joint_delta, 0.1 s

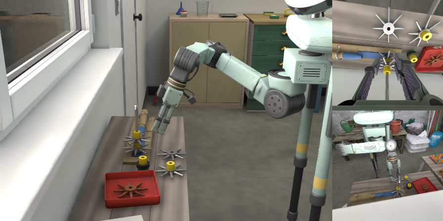R joints 46 107 -70 122 -86 88 -111, 667 141 118, 37 7 -93, -19 98 0, 36. Torso joints 514. Base. Camera 521 1411 644, 9 -93 -35, -100 -9 0

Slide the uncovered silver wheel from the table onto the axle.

R509489497542566525529477
